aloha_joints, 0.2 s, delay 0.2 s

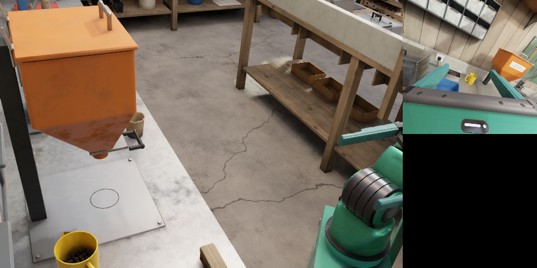R joints -52 -52 48 144 39 20 -163, 343 227 385, 81 59 -7, 58 -76 30, 128. Camera 436 874 838, 27 -78 -57, -93 -36 6
[-0.912, -0.910, 0.833, 2.508, 0.676, 0.350, -2.852, 1.00]

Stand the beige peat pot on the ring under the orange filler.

[-0.920, -0.907, 0.803, 2.504, 0.674, 0.349, -2.829, 1.00]
